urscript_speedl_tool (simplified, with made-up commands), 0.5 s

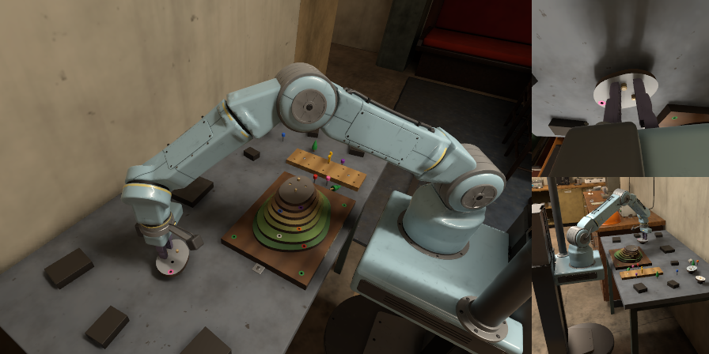R -200 601 444, 0 100 0, 20 0 98, 17. Base. Camera 1445, 3 64 77, 100 -5 0

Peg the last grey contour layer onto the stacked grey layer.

speedl(in_tool([-0.001, -0.001, 0.000, 0.00, 0.00, 0.00]), a=5)
rq_move(255)
set_base([0.000, 0.000, 0.000])
